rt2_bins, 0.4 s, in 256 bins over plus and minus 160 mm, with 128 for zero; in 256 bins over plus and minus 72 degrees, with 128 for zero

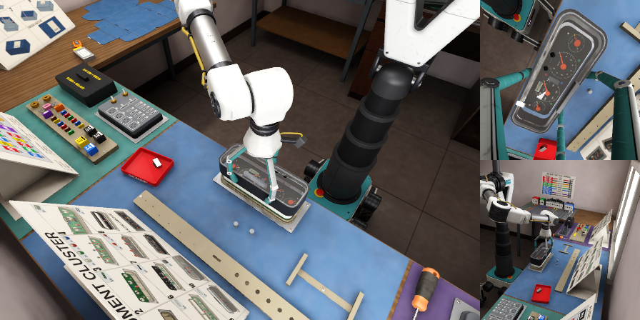R 465 -148 83, 0 -1 -100, 100 1 0, 113, tips 0 -69 199, 50 32 200, -51 32 200. Base. Camera 811 62 684, -49 -38 -79, -62 78 0

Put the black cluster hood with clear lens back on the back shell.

0 129 128 119 128 128 128 110 128 127 128 128 128 128 127 128 128 128 128 128
